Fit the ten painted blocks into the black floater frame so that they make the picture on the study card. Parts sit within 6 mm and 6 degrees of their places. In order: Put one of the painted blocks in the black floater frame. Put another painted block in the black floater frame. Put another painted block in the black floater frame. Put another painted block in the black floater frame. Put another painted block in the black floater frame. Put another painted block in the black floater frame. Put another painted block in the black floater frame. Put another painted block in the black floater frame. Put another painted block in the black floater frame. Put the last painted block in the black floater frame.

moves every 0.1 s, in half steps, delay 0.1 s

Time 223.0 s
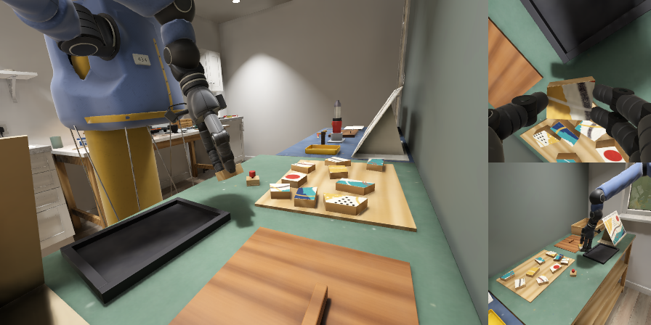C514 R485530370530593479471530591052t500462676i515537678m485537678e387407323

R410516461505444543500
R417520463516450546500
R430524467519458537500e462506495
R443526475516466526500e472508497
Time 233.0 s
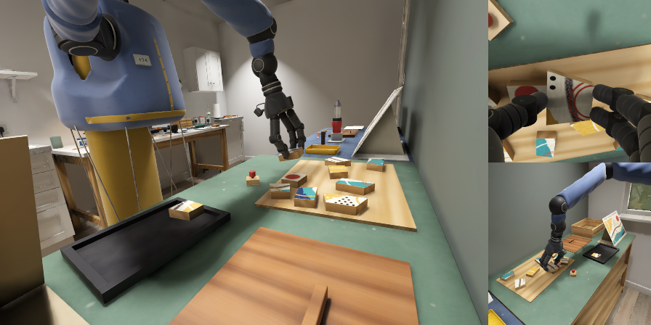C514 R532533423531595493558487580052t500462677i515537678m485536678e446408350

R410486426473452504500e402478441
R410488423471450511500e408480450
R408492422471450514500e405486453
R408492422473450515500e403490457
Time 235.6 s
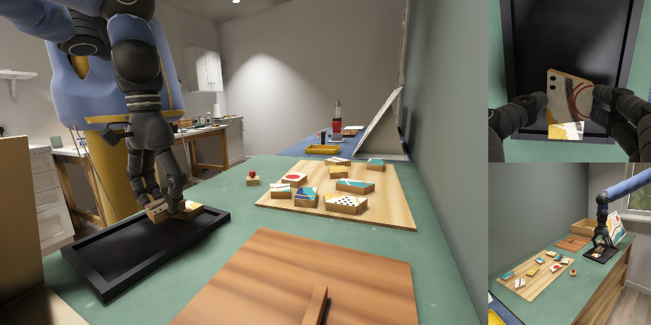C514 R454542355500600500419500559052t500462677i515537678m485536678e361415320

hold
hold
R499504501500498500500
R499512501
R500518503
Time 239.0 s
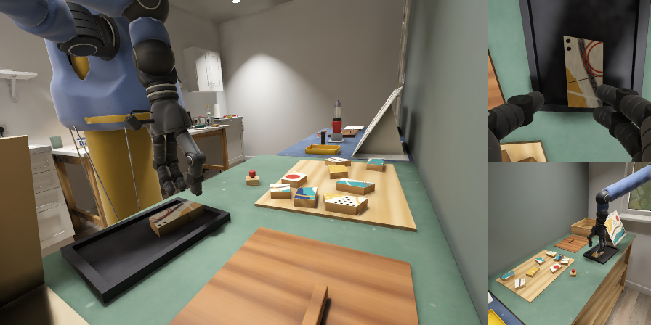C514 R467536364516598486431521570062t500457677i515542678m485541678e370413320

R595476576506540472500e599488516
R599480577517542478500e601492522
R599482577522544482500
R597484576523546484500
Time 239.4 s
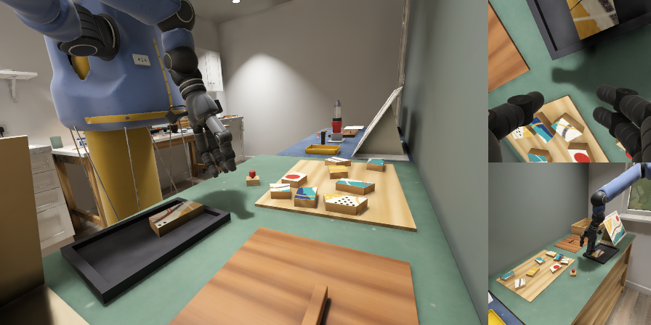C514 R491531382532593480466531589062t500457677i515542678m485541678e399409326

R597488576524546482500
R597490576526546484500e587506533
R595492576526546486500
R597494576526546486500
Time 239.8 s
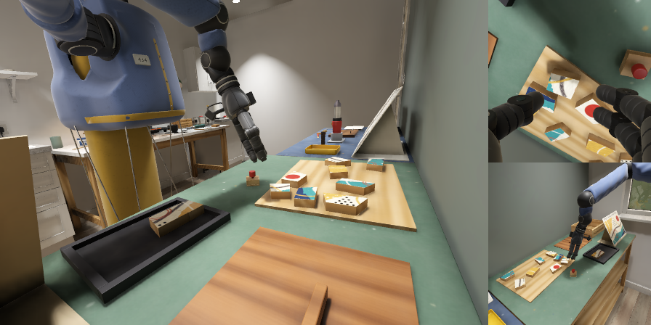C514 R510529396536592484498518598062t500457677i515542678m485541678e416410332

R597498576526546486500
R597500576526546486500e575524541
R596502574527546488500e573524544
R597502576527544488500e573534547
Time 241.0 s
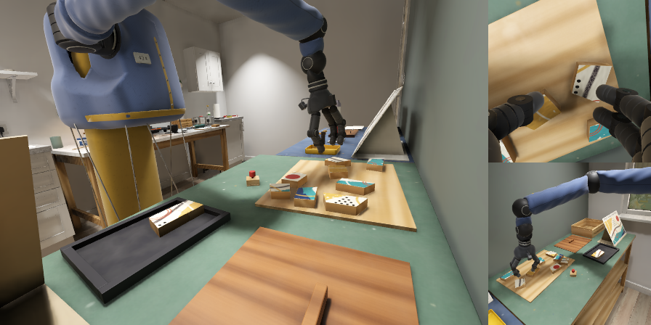C514 R570535440515599498581488557062t500457677i515542678m485541678e474426376

R532524528501512518500e550504587
R517518515500508506500e529488553
R504504504
R500496503
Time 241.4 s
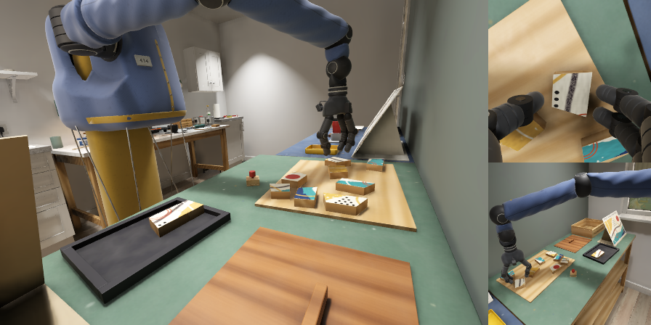C514 R577541446500600500588500548062t500457677i515542678m485541678e485425395

hold
hold
R501512501499500501500
R503526500e512494524
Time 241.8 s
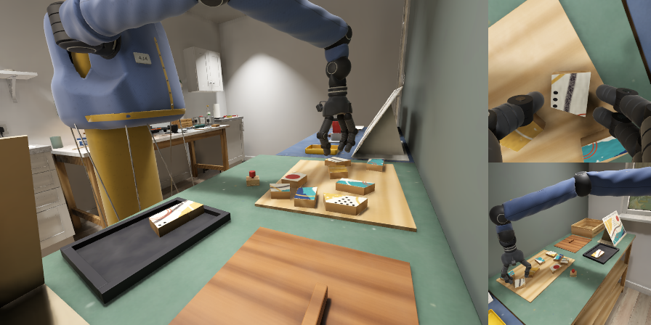C514 R577541446500600500588500548062t500457677i515542678m485541678e485426395

R503532500e514482523
R500524500e509484519
R496520501e505502511
R499510501e506508506
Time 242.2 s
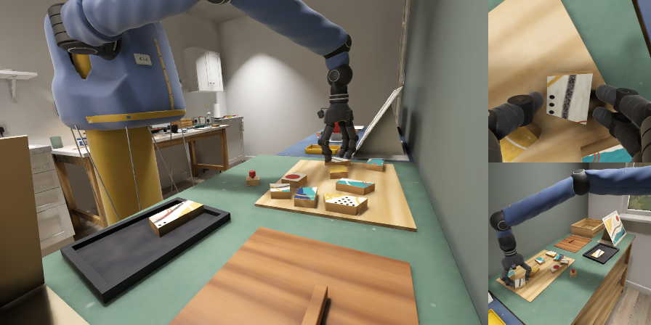C514 R578548445499600500588501548062t500457677i515542678m485541678e487423399

hold
hold
Rt500504500i500496500m500496500
Rt500505500i500495500m500495500
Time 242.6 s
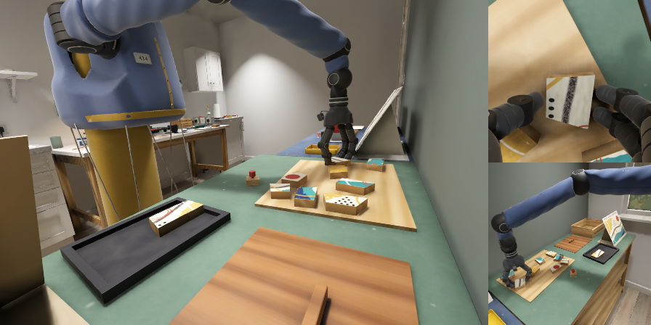C514 R578549445500600500588500548062t500457677i515541678m485541678e487424399

Rt500505500i500495500m500495500
Rt500505500i500495500m500495500
Rt500502500i500498500m500499500
Rt500505499i500496499m500496499
Rt500509497i500493498m500493498
Rt500511497i500492498m500492498
Ri500492498
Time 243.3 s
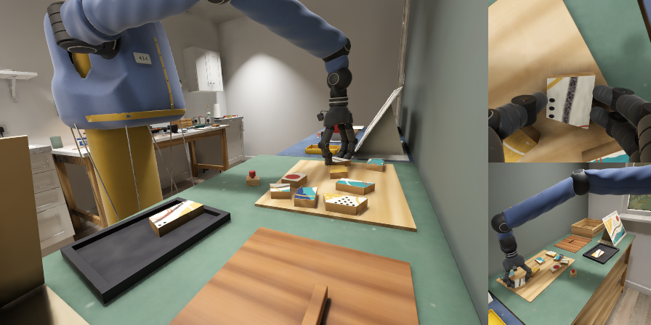C514 R578549445500600500588500548052t500462676i515537678m485536678e487424399

R497490503t500511498m500492499
R497482503
R500472503
R500468503
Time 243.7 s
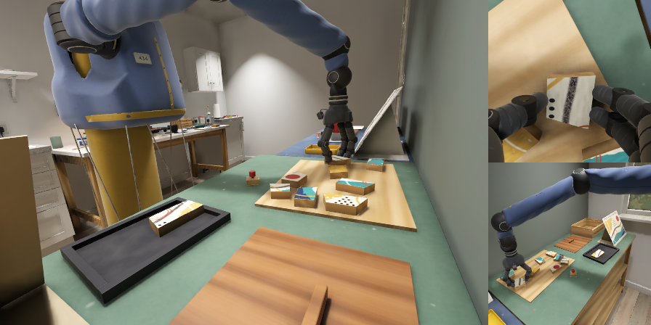C514 R578547445500600500588500548052t500462676i515537678m485536678e487423399

R500476503
hold
hold
hold
hold
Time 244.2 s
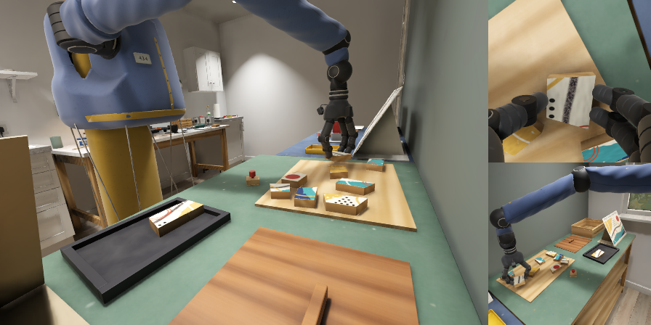C514 R578544445500600500588500548052t500462676i515537678m485536678e487420398

R489482494500498497500
R478468485500494494500
R461464474499490484500
R448468466496484473500e438468401
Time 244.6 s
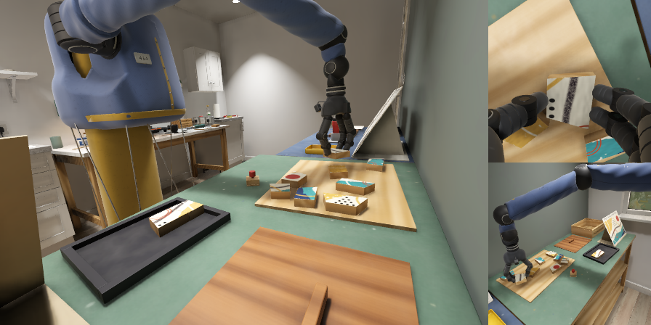C514 R575540443503600500586497550052t500462676i515537678m485536678e484418394

R439472459492480463500e420468385
R430476456488478456500e408474383
R423480452485476456500e405466395
R412480443484470471500e410462412
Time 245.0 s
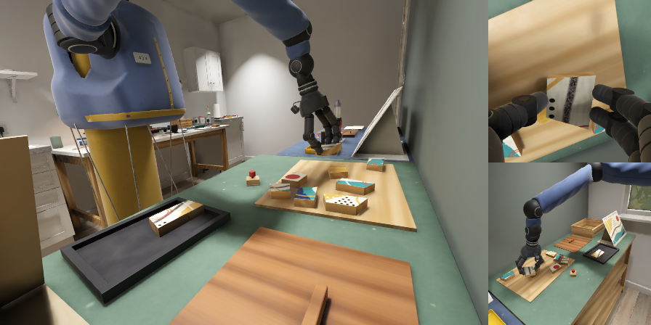C514 R562535433532594495574478564052t500462676i515537678m485536678e467410370

R405478433479466487500e417464425
R403486427476464501500e422472436
R401486426476462509500e423470443
R401488426476460512500e425470450
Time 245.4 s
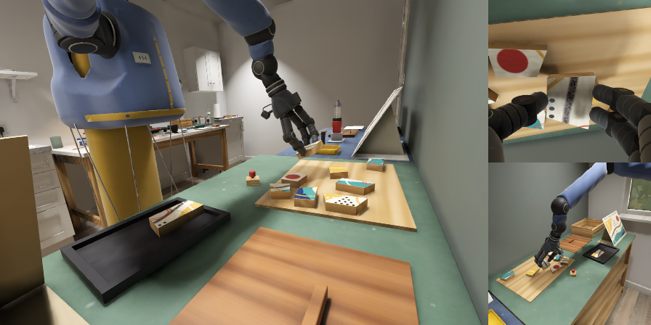C514 R542531418543590490552485584052t500462676i515537678m485536678e449401353

R401490426476458512500e420470452
R401494426474458514500e419478453
R401492426474458514500e416480456
R404494426476458515500e413482459
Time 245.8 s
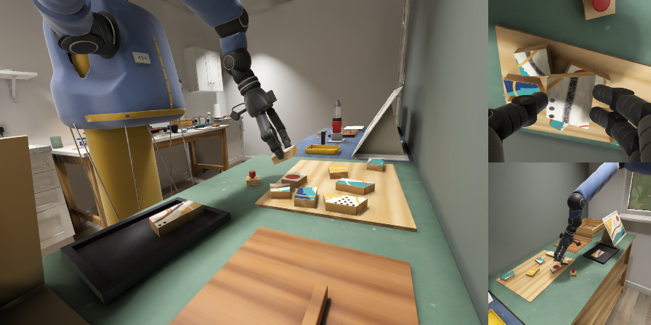C514 R520529401539591486524505597052t500462676i515537678m485536678e431395342

R403498427476458515500e408488458
R403500427477458516500e407494461
R404500426476458518500e407496464
R403500424476458518500e400502465
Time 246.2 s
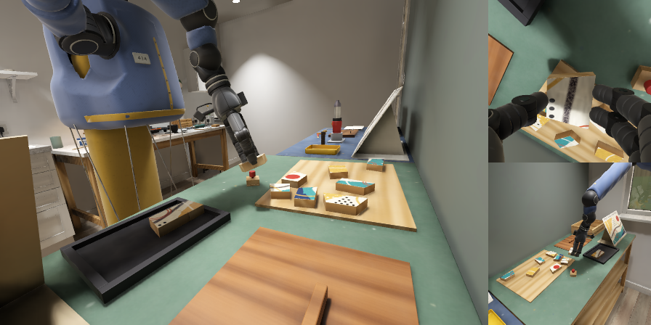C514 R499530384535592482490523597052t500462676i515537678m485536678e410391333

R401504426477458516500e395508468
R401506426478460518500e386512468
R401508426480462519500e389520474
R404510426485462522500e382522478
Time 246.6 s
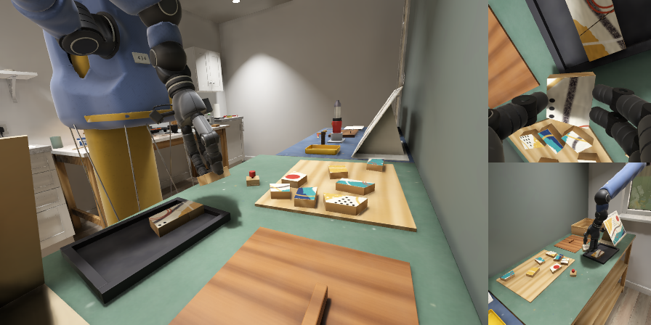C514 R477531367530593477457534584052t500462676i515537678m485536678e387392326

R407512426494464525500e382528483
R411516427509466536500e390540486
R421520432523470542500e407562487
R433524439528476535500e427572490
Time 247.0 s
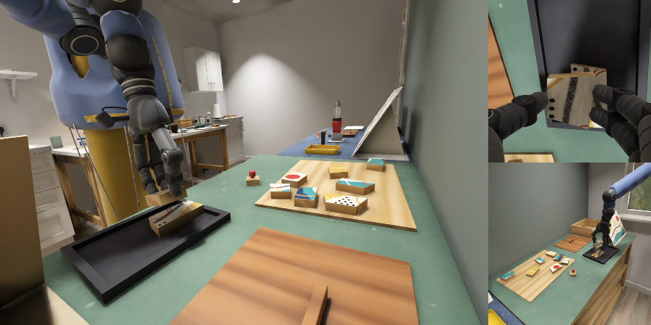C514 R456535351515598485430521568052t500462676i515537678m485536678e361399322

R446526452521482525500e452562493
R464524471511486514500e477548497
R479518487504492507500e483534497
Re493522498
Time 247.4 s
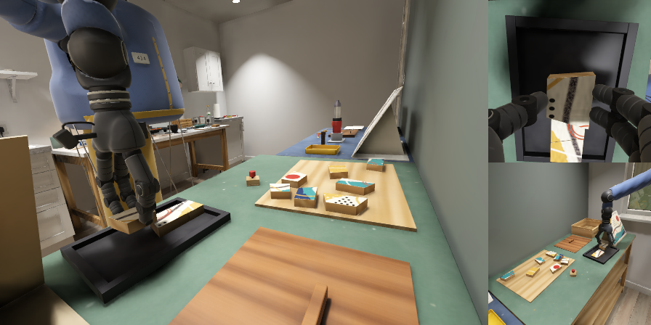C514 R446541342501600500419501559052t500462676i515537678m485536678e349412320

R497500500
hold
hold
R501502501
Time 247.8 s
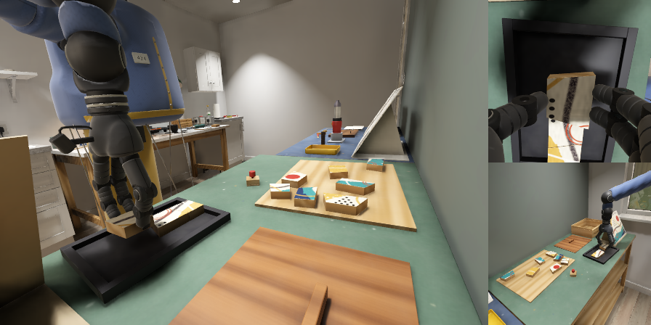C514 R445542342500600500419500559052t500462676i515537678m485536678e348414320

R501510501501500499500e500514500
R503518503e499520499
R501520504e501522499
R500518506
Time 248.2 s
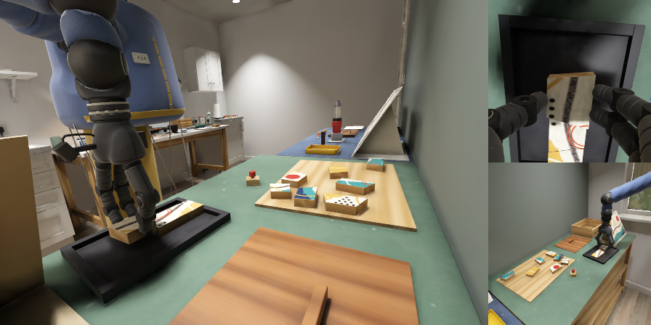C514 R446546342500600501419500559052t500462676i515537678m485536678e349416320

R501514504
R501510504
R500506503e500514500
hold
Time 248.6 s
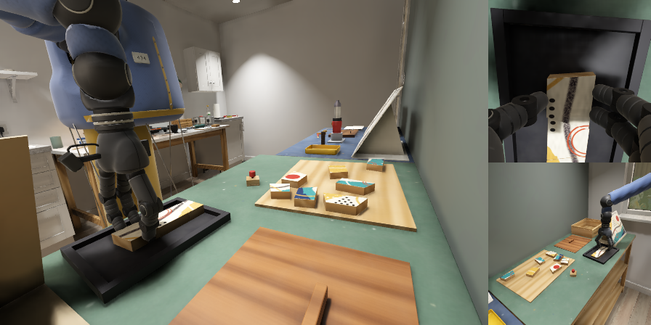C514 R446549342500600500419500559052t500462676i515537678m485536678e350418320

hold
R498496504
hold
hold
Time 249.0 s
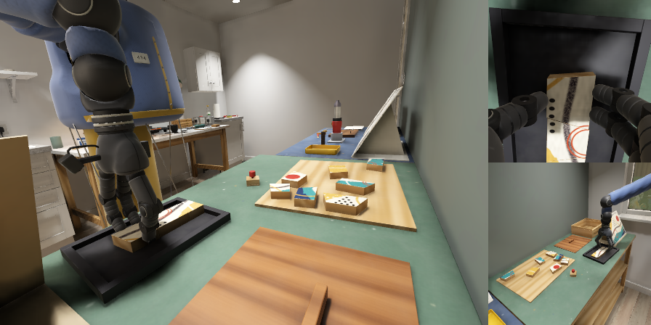C514 R446549342500600501419500559052t500462676i515537678m485536678e350419320

hold
Rt500505499i500496499m500496499
Rt500501500i500499500m500499500
Rt500498500i500502500m500502500
Rt500497500i500503500m500503500
Rt500496500i500504500m500504500
hold
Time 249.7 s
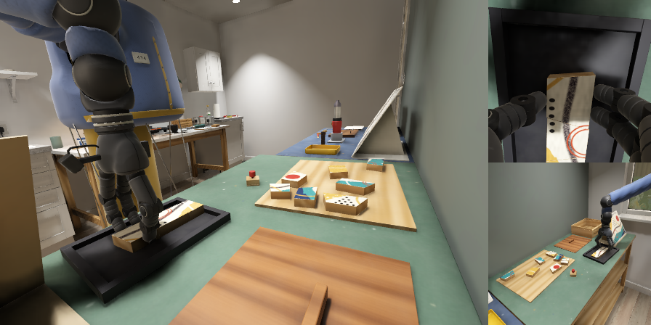C514 R446549342500600501419500559056t500460677i515539678m485538678e350419320

hold
hold
Rm500501500
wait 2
R500488503
R500476503
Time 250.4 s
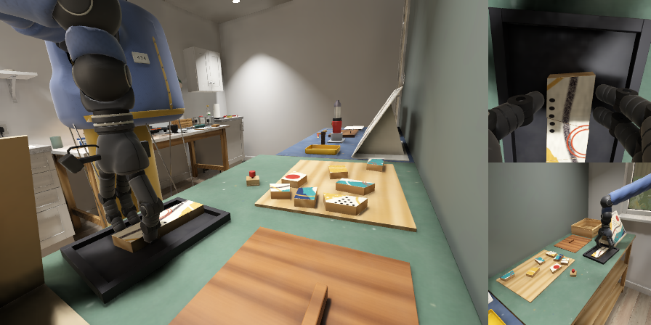C514 R446549342500600501419500559062t500457677i515541678m485541678e350419320

R506464506499502499500
R514454512494508497500
R533446526486516488500
R553442541476524478500
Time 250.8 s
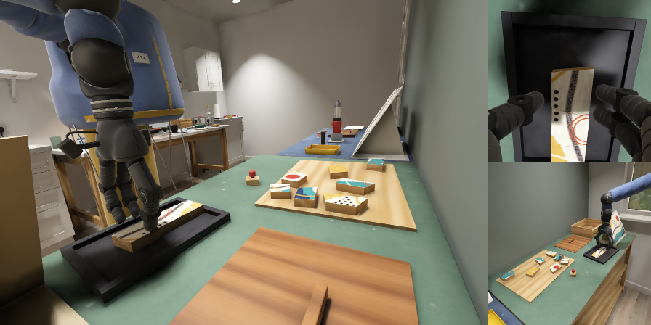C514 R448543343502600499421502561062t500457677i515541678m485541678e349418320

R571448554472532465500e533486499
R585458560474536458500e554486498
R596468566487542463500e589484501
R605478569505544470500
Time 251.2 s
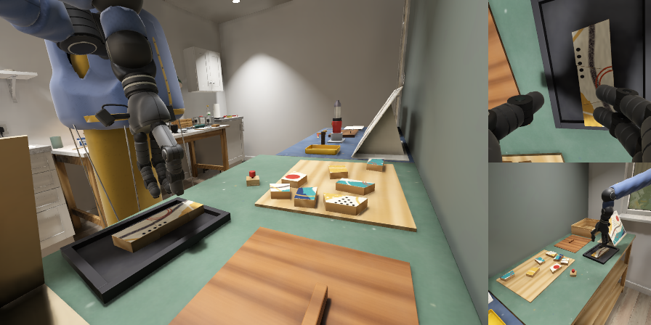C514 R463532353522595478440531574062t500457677i515541678m485541678e357415319

R610486569516546476500
R610490569522546479500
R610500569524546485500e613494519
R606506565527544494500
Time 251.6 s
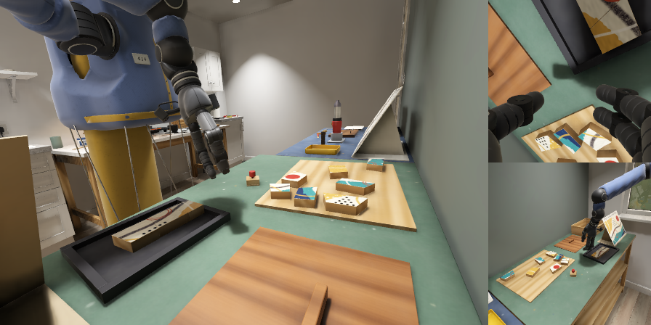C514 R487529367531592476476532592062t500457677i515541678m485542678e384412322

R601512559531538512500
R588520551533534529500
R578526544530530535500
R567532538522524532500e611516549
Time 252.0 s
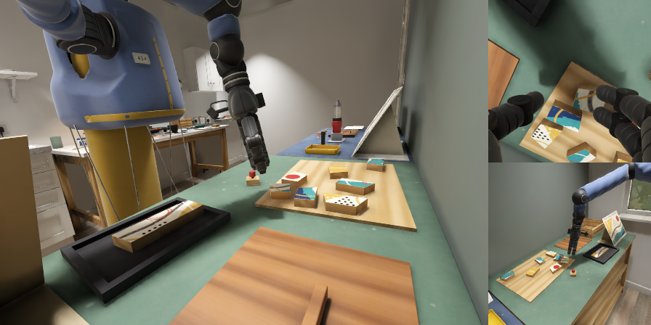C514 R509533380518598489504510599062t500457677i515541678m485541678e412411330

R545532526512516521500
R524526516505510509500
R507514507501506501500
R498504504
